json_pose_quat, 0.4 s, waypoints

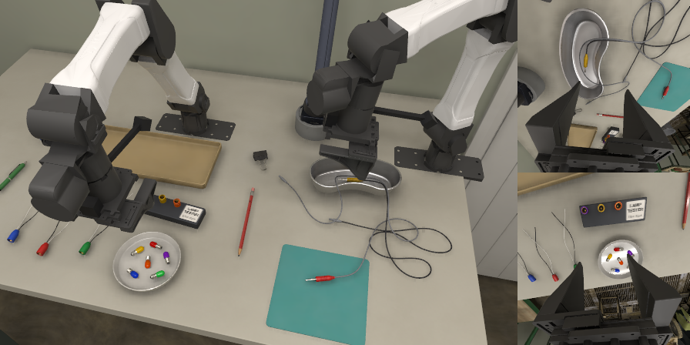R 398 -295 116, -8 2 -100, 1 100 2, 75. L 213 115 117, 1 -8 -100, 100 3 0, 75. Camera 807 43 705, -66 -16 -74, -22 98 -1
{"right": {"position": [0.398, -0.295, 0.116], "rotation": [0.042, -0.007, -0.999, -0.010], "gripper": 0.075}, "left": {"position": [0.213, 0.115, 0.117], "rotation": [0.029, 0.694, 0.718, -0.026], "gripper": 0.075}}

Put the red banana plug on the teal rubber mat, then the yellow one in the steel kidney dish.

{"left": {"position": [0.215, 0.115, 0.118]}}
